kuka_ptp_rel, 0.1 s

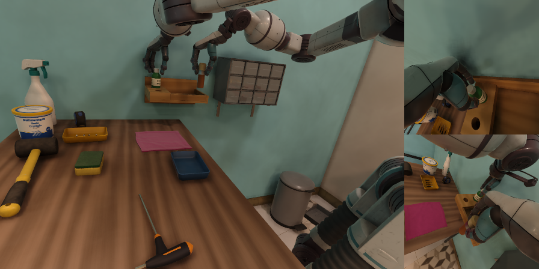R joints 77 51 -68 120 48 -79 57, 654 -143 293, 0 1 -100, 99 14 0, 21, tips 22 35 153, 30 80 155, 6 74 155. L joints 90 5 -80 58 45 -71 59, 909 -128 265, 1 0 -100, -100 -3 -1, 44, tips 21 -25 153, 30 -90 155, 5 -90 155. Torso joints 550. Base. Camera 143 666 356, 47 -81 -35, -84 -54 11

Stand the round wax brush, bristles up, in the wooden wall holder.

R: PTP_REL {A1 0.07, A2 -0.05, A3 0.01, A4 0.02, A5 -0.01, A6 -0.08, A7 0.03}
R: GRIP(5.8)
L: PTP_REL {A1 0.61, A2 1.60, A3 -0.14, A4 2.33, A5 0.89, A6 -0.32, A7 -0.44}
L: GRIP(44.2)
